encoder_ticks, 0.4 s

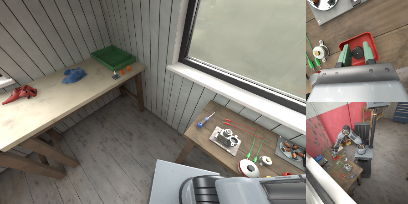R joints 80 28 118 73 20 76, 203 -461 856, 39 -37 -84, -69 -73 0, 33. Torso joints 451. Base. Head 12 49. Camera 16 183 1476, 64 14 -75, 21 -98 0
2958,2370,3391,2873,2273,2917,33,451,0,0,2048,2184,2606

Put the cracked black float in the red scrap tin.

2958,2380,3391,2900,2270,2888,43,451,0,0,2048,2184,2606
